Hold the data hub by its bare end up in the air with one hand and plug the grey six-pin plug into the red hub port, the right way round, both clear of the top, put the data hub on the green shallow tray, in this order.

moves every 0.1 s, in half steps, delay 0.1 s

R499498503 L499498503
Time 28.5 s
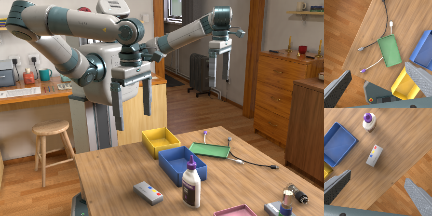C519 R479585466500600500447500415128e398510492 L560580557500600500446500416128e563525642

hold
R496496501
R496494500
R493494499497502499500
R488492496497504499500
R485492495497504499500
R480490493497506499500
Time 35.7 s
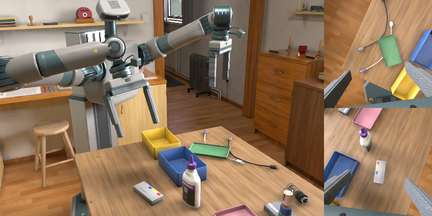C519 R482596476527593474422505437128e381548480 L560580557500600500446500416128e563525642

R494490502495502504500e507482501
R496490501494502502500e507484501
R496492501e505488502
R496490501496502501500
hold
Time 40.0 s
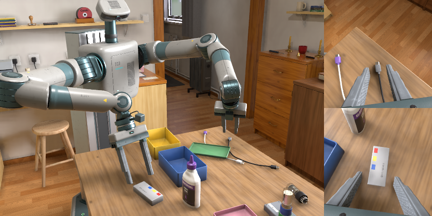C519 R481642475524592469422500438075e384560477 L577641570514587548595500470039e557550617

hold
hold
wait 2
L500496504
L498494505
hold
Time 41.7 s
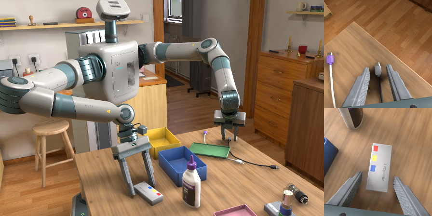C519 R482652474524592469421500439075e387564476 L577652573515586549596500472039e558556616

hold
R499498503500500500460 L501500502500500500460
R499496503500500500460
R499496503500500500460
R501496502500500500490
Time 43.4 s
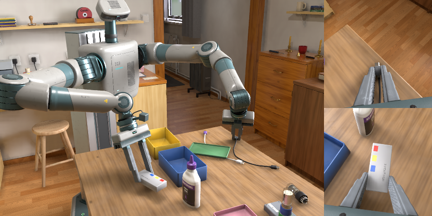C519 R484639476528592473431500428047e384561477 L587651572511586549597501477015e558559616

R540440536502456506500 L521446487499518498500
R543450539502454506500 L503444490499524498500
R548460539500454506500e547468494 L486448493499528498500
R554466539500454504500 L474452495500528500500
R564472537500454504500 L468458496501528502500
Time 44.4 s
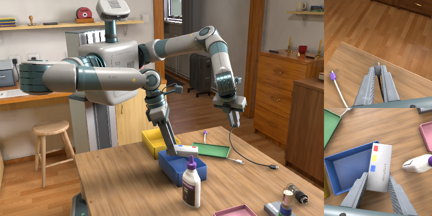C519 R512623490530595496495497400047e407550475 L580632567530586541581499441015e556542618

R592486530498454501500 L455476485501528502500
R587488530498454501500 L455480485499528503500
R580494533497454499500 L454480482498528501500e483472494
R575496532497456499500 L451482481498528501500
R570498535497456497500 L451482479500528500500
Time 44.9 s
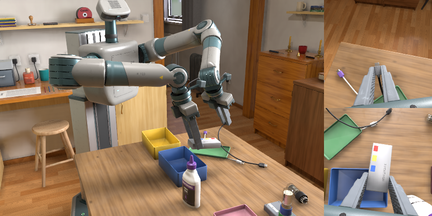C519 R532621497528596506532497405047e428546477 L570628563538586533566500425015e554535618

R570496535497456497500 L448484478499528503500
R571498536499454496500e577510521 L449484475499528503500
R569498537499454496500 L451486474499528503500
R564500537499454496500 L455488475501528502500
R561502534499456496500 L459490473498526501500
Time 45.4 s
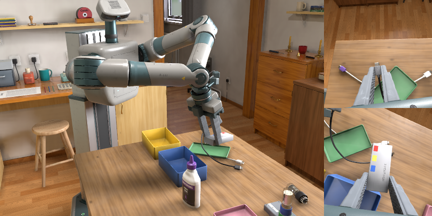C519 R548621504526595515563495423047e445548481 L559624557543587524548500412015e549530616

R556502532499456496500 L463492472498528501500
R550502529499456496500 L467494472498528501500
R543500528499454496500 L476496471500528500500
R538502526500454496500 L483498468499528498500
R534504525500454496500e557520529 L490500465498528494500
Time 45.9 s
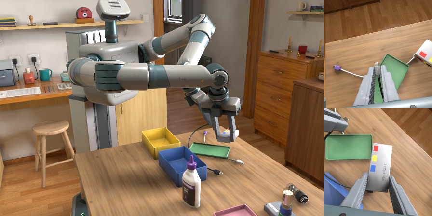C519 R559622510521595522584493447047e460553487 L552623551547587515530500405015e546528614

R532506522500456496500e558520531 L494502464497528493500
R530504520499456496500e556518533 L500502463494526491500
R524506518501456497500e557522535 L506502461494526491500
R519504516501462497500 L512504461494526491500
R513504512501470497500 L514506460494526491500
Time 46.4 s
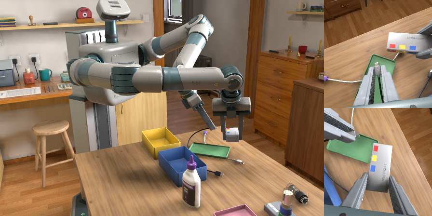C519 R566623514514595529598492480047e471557494 L552624542553585502509497400015e544528611

R507500508499482498500 L515506466494522491500
L514504475495516493500
L516500487496510495500
L519498494
hold
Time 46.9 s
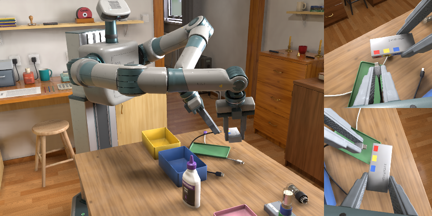C519 R568624516511594531599491494047e476559496 L555625534557581491493494400015e544530610

R499498503 L507498501
hold
hold
hold
hold
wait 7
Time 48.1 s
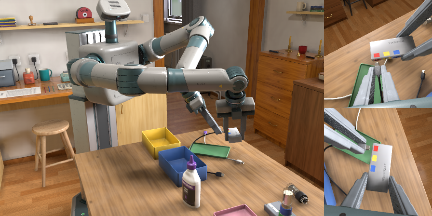C519 R569624516511594531599491494047e476559496 L557625534558581490493493400015e545530611

hold
hold
hold
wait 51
L504496500498500501500
L508496499496502501500
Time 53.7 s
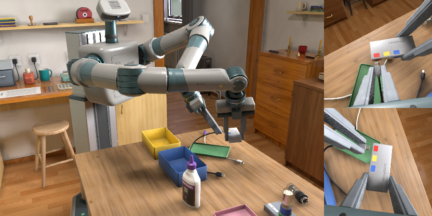C519 R569624516511594531599491494047e476559496 L557625534558581490493493400015e545530611

L513496499
L513496501
L514496503499504498500
L519494503499506498500
L529490503501508497500
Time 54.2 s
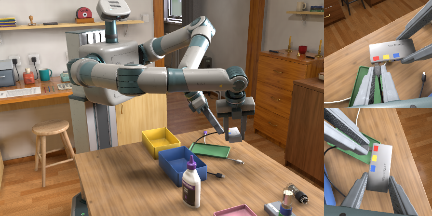C519 R569624516511594531599490493047e476559496 L560625533557581488491492401015e546530613

L540488503500510496500
L539488502500508496500
R489502504500492504500 L533490502
L513494501499498496500e496500495
L501498502499494496500
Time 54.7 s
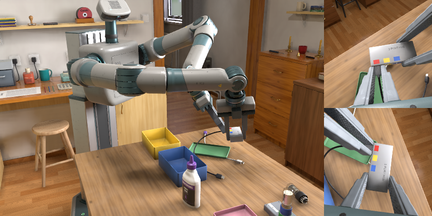C519 R570624515514594531599488489048e475558496 L564624533556582485485492401015e549530616

L487500501497488497500
L477502503497486497500
L481502501
L488500503500496500500
hold
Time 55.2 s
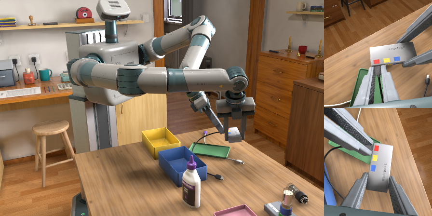C519 R568624516510594532599491494048e476559497 L561625533557581488492491401015e546530613

hold
hold
R501496502 L494498502500500500517
hold
hold
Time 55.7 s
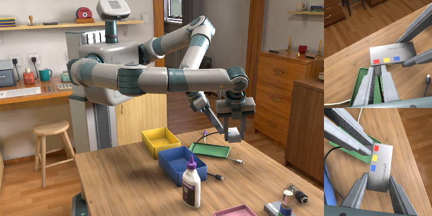C519 R568624516510594532599491495047e476559497 L560625533557581489492492401029e546530612

hold
L492486507
L477464518
R499498507500494500500 L464442538
R499500513496484501500 L459430564
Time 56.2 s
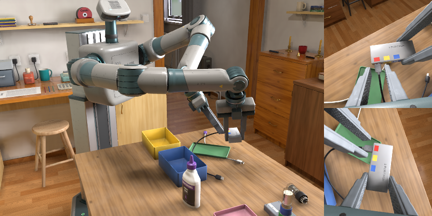C519 R569624515511594532599491494047e476559496 L559623534557581489492492401032e545528613

R497504525494474502500 L463436590
R495508536493466503500 L475448609
R490512540493462503500 L485462620
R488514541493458503500 L494474625e530456585
R486516540495458504500 L501482627e529462590
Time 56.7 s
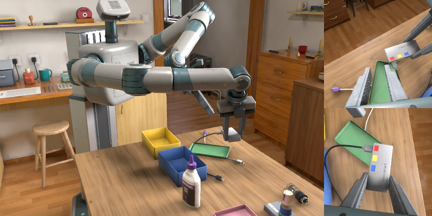C519 R568626520504595530599492511047e480559500 L552611551557581488492491401032e548514627

R484518541495458504500 L506490629e532470591
R484520541496458506500 L509496626e532480591
R485520538498458505500 L510500617e532488586
R485522538498458505500 L511502597e527496573
R484524536500458504500 L509504576e523500558
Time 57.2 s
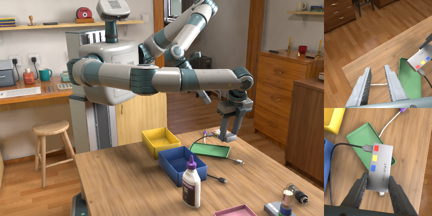C519 R565630529492596525590496543047e486561505 L553608578557581488492491401032e554507647

R484526535500458506500 L506504552e515502537
R484528530500458506500
R484530530503458507500
R485532527503458507500e530520538
R486534525503458507500
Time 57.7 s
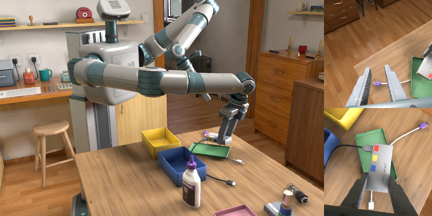C519 R562637537478596520569500573047e492565511 L554609591557581488492491401032e557506656

R487536520503460507500
R487534516506462509500
R488532509506466509500
R491526506504474505500 L498498501
R494520502
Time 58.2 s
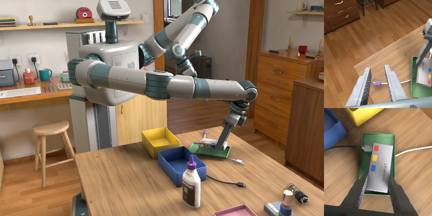C519 R559646541467593515543501590047e498570519 L554609591557581489492492401032e557506656

R496514500
R496512500
R496508500
R498504501
R498502501500500500500
